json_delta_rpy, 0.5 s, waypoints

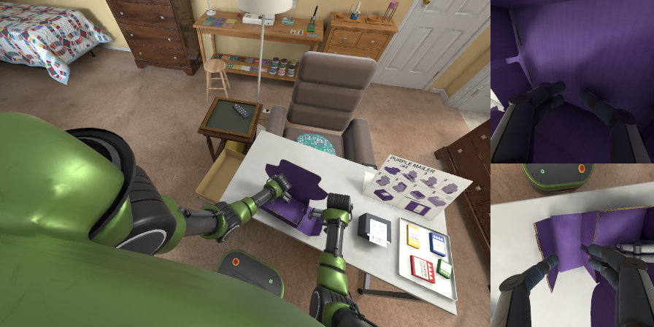R 464 -183 823, 3 31 -95, 8 95 31, 44, tips 0 -29 145, 12 32 147, -12 31 147. L 530 -2 747, 13 -47 -87, 16 88 -45, 21, tips 0 19 145, 12 -19 146, -12 -19 147. Base. Camera 91 30 1713, 49 24 -84, 44 -90 0

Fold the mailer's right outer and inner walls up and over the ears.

{"right": {"position": {"x": -28.0, "y": -118.3, "z": -38.4}, "rotation": {"roll": -1.4, "pitch": 0.3, "yaw": -0.1}, "grip": 0.34, "thumb": {"thumb_x": 0.0, "thumb_y": -1.5, "thumb_z": -0.1}, "index": {"index_x": 0.0, "index_y": -2.1, "index_z": -0.5}, "middle": {"middle_x": 0.0, "middle_y": -2.4, "middle_z": -0.5}}, "left": {"position": {"x": -5.8, "y": 1.2, "z": -15.0}, "rotation": {"roll": 0.4, "pitch": 0.5, "yaw": 0.2}, "grip": 0.41, "thumb": {"thumb_x": 0.0, "thumb_y": 29.2, "thumb_z": 4.8}, "index": {"index_x": 0.0, "index_y": -0.4, "index_z": -0.8}, "middle": {"middle_x": 0.0, "middle_y": 1.0, "middle_z": -0.9}}, "base": {"forward": 0.1, "left": 0.2, "turn_left": 0.0}}
